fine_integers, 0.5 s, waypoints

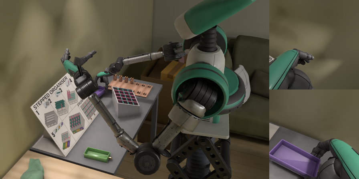R 597 -427 827, 8 17 -98, 95 -33 2, 45, tips 15 15 124, 24 75 125, 6 75 125, -10 40 60, -21 40 54. L 501 75 1333, -4 -98 17, -99 7 13, 96, tips 15 12 123, 21 -106 124, 4 -106 125, -13 -107 122, -28 -104 102. Base. Camera 41 1158 1920, 18 -82 -55, -98 -22 1
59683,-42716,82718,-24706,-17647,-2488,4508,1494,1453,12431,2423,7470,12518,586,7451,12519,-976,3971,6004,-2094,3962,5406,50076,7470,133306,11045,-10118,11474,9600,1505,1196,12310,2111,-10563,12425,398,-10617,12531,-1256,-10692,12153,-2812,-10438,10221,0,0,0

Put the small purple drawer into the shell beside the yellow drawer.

55758,-43499,93337,-27388,-14100,-2023,3032,1685,3887,11937,2298,6151,12243,539,6142,12140,-975,4106,5735,-2093,4025,5188,50042,7490,133302,11044,-10115,11476,9600,1503,1195,12310,2112,-10563,12425,398,-10616,12531,-1257,-10692,12153,-2813,-10438,10222,-1,0,0
